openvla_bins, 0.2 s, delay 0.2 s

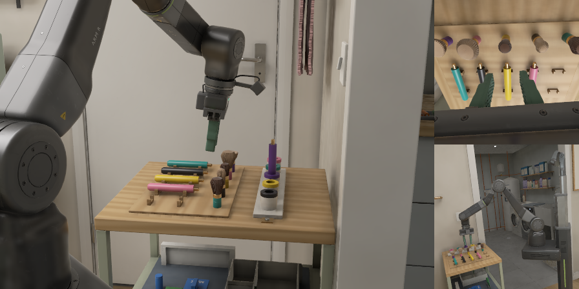R -12 -4 1205, -13 94 31, -10 29 -95, 38. Base. Camera 416, 0 -97 -25

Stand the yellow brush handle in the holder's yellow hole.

120 131 131 130 124 154 89 128 128 128
